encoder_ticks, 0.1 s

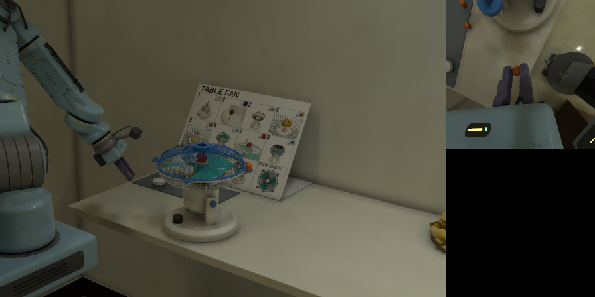R joints -65 44 -53 138 -12 4 -92, 436 42 134, 33 -47 -82, -82 -57 0, 14. Torso joints 542. Camera -748 -1129 735, 77 56 -30, 60 -80 2
1311,2550,1444,3622,1914,2096,1005,14,542

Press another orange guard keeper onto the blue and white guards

1301,2484,1389,3574,1871,2242,947,0,541
